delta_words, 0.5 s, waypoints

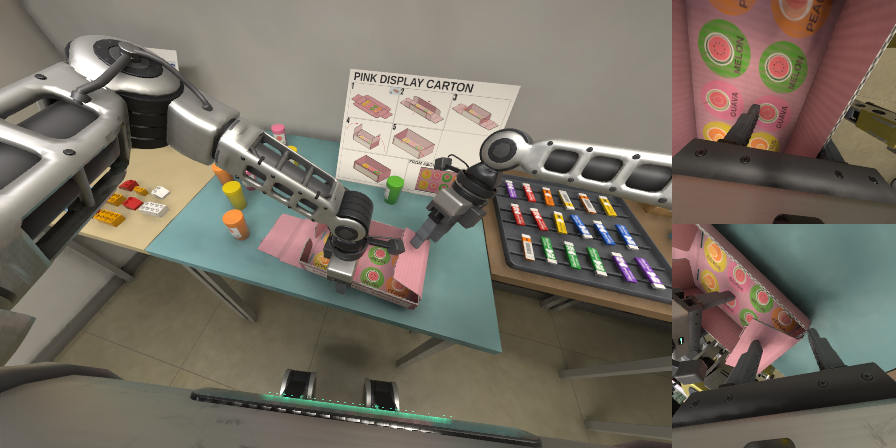R 195 396 272, -35 92 -18, 79 39 47, 64. L 23 468 225, 0 100 2, -32 2 -95, 65. Base. Head 6 52. Camera 482, 0 79 62, 100 0 0

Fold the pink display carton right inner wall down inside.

R right 1 down 4 away 6 tipaway 1 cw 1 tipright 1 close 1 L down 2 away 3 tipaway 0 open 1 B500500501
